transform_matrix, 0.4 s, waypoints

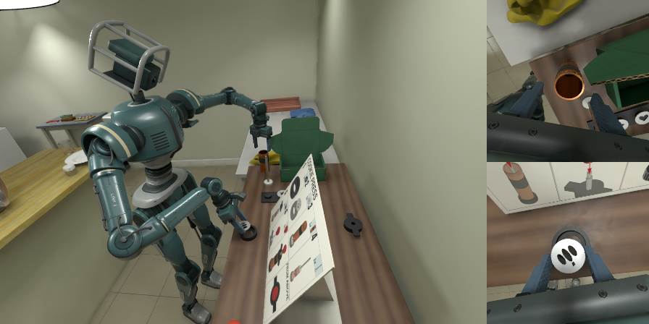R 439 -94 50, 38 14 -92, 32 -95 -1, 52. L 374 355 146, -1 0 -100, 95 -31 0, 75. Base. Camera 771 -648 698, -40 77 -50, 91 39 -13
right matrix: 0.869 0.322 0.376 0.439 0.290 -0.947 0.140 -0.094 0.402 -0.013 -0.916 0.050; gripper: 0.052
left matrix: 0.310 0.951 -0.006 0.374 0.951 -0.310 -0.002 0.355 -0.004 -0.005 -1.000 0.146; gripper: 0.075
base: 0.000 0.000 0.000

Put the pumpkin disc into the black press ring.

right matrix: 0.868 0.323 0.376 0.450 0.292 -0.946 0.140 -0.094 0.401 -0.012 -0.916 0.045; gripper: 0.049
